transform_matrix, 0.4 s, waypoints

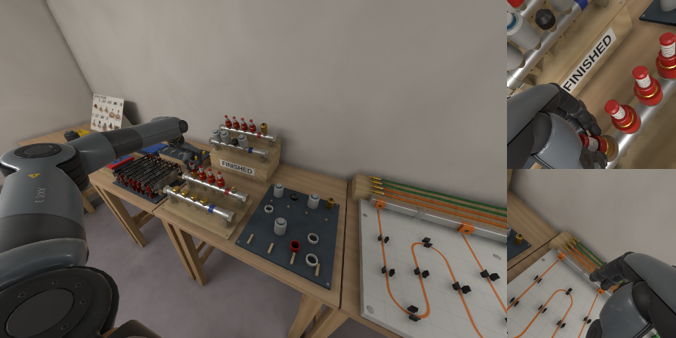R 401 -364 403, -1 0 -100, 100 0 -1, 96, tips 17 -13 122, 29 106 123, 6 107 125, -18 107 121. L 614 527 130, -19 7 -98, -92 33 20, 17, tips 18 -30 123, 25 -64 124, 6 -63 124, -13 -42 57. Base. Head 22 36. Camera 131 33 577, 75 30 -58, 37 -93 0
right matrix: 0.001 1.000 -0.006 0.401 1.000 -0.001 -0.002 -0.364 -0.002 -0.006 -1.000 0.403; gripper: 0.096; thumb: 0.017 -0.013 0.122; index: 0.029 0.106 0.123; middle: 0.006 0.107 0.125; ring: -0.018 0.107 0.121
left matrix: -0.337 -0.922 -0.192 0.614 -0.941 0.330 0.070 0.527 -0.001 0.205 -0.979 0.130; gripper: 0.017; thumb: 0.018 -0.030 0.123; index: 0.025 -0.064 0.124; middle: 0.006 -0.063 0.124; ring: -0.013 -0.042 0.057
base: 0.000 0.000 0.000
head: 0.384 0.621

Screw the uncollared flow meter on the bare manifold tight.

right matrix: 0.001 1.000 -0.006 0.401 1.000 -0.001 -0.002 -0.365 -0.002 -0.006 -1.000 0.403
left matrix: -0.761 -0.634 -0.136 0.616 -0.649 0.747 0.146 0.527 0.009 0.200 -0.980 0.130; gripper: 0.002; thumb: 0.019 -0.047 0.118; index: 0.024 -0.057 0.122; middle: 0.006 -0.055 0.121; ring: -0.013 -0.041 0.058
